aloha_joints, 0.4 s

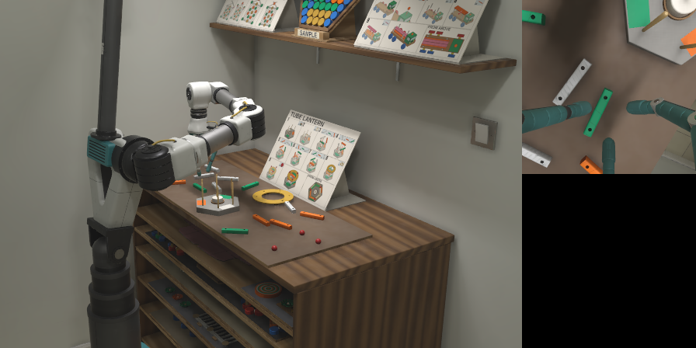R joints 107 -3 -87 73 -82 95 88, 488 200 93, -1 -1 -100, -98 19 1, 46, tips 0 -29 199, 25 15 200, -25 14 200. Torso joints 246. Base. Camera -832 -1754 863, 60 73 -32, 77 -64 0
[1.860, -0.055, -1.526, 1.276, -1.432, 1.661, 1.534, 0.26, 0.000, -0.029, 0.199, 0.025, 0.015, 0.200, -0.025, 0.014, 0.200, 0.246, 0.000, 0.000, 0.000]

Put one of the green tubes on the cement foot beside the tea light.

[1.800, -0.107, -1.566, 1.222, -1.486, 1.592, 1.445, 0.27, 0.000, -0.030, 0.199, 0.026, 0.015, 0.200, -0.026, 0.014, 0.200, 0.246, 0.000, 0.000, 0.000]
